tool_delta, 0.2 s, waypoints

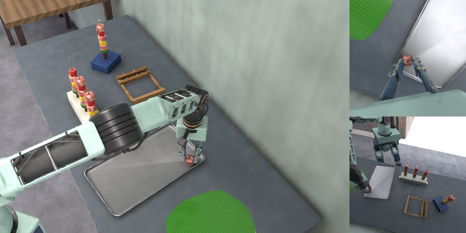R 59 1006 749, -1 100 -1, -99 -1 15, 28. Base. Camera 1042, 0 73 68, 100 -1 0

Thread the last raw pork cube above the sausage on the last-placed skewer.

R499502470500500505496 B500500500
